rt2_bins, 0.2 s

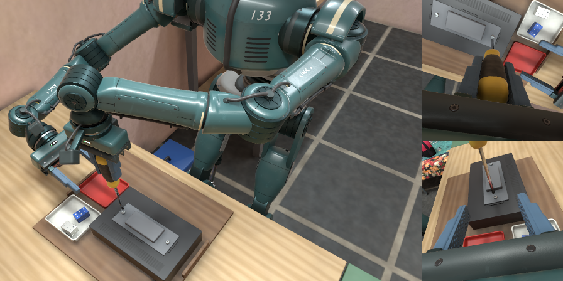R 530 -142 133, -1 93 -37, 100 0 -1, 66. L 530 -48 222, 0 0 -100, 14 -99 0, 29. Base. Camera 781 375 773, -58 -39 -72, -56 83 0

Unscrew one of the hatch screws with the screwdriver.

0 128 128 128 128 128 128 101 128 127 128 128 128 47 254 128 128 128
